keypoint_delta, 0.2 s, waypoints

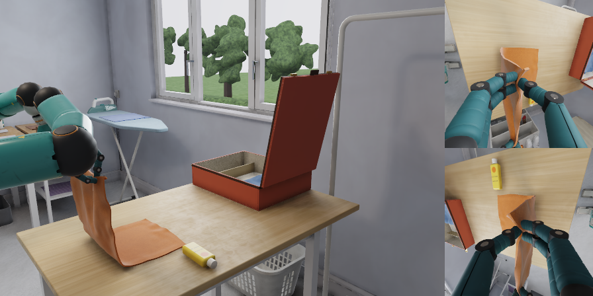R -359 324 976, 30 92 26, -68 40 -62, 0, tips 0 -4 145, 12 10 145, -12 11 146. L -481 321 1125, 30 92 27, 71 -40 58, 0, tips 0 6 146, 12 -9 146, -12 -10 146. Base. Camera 624, 0 25 97, 100 1 0

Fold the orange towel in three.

R487518489491506492491504492t500527482i500480490m500480491 L487519489491506492491504492t500471482i500522489m500520490 B500500500
